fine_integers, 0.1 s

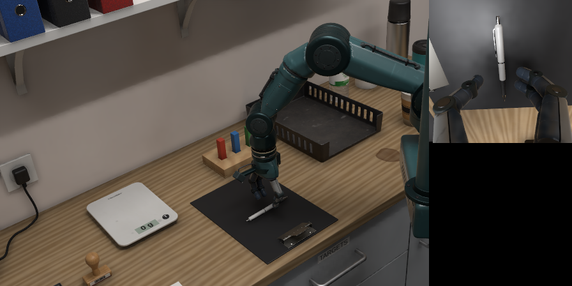R 171 494 903, 0 0 -100, 71 71 0, 40, tips 0 -29 122, 10 27 123, -10 25 123. Camera -970 339 1769, 83 20 -51, 16 -98 -11
17075,49359,90295,12026,29015,37,4030,0,-2897,12193,967,2656,12289,-967,2490,12293

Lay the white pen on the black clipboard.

16176,48422,94433,12016,29014,4,5095,0,-3283,12188,967,3276,12285,-967,3175,12283
